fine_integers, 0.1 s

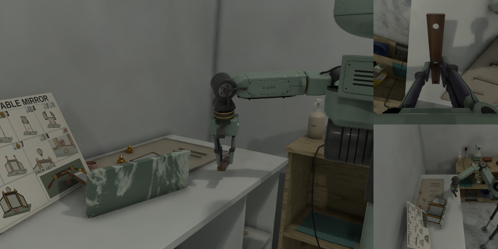R 665 -86 80, 11 -25 -96, 82 57 -6, 23. Base. Camera -119 786 428, 73 -65 -21, -66 -75 5
66458,-8637,8025,13406,25938,-2569,2324,0,0,0

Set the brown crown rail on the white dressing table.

69958,-13365,6275,15786,23924,-2894,1158,23,-15,0
